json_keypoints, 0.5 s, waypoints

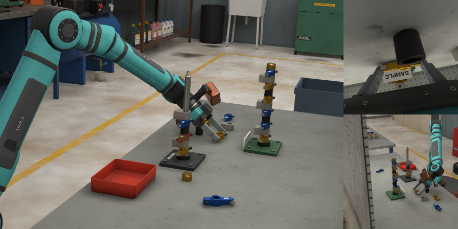R 370 815 18, 74 22 -64, -29 96 0, 82. Camera 1331 -882 615, -55 79 -26, 81 58 5
{"arm": {"points": [281.5, 788.4, 95.3, 384.5, 766.0, 18.6, 354.9, 863.9, 18.4]}}

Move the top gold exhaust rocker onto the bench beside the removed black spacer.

{"arm": {"points": [281.8, 788.2, 94.1, 387.7, 756.3, 17.2, 352.3, 873.3, 17.2]}}
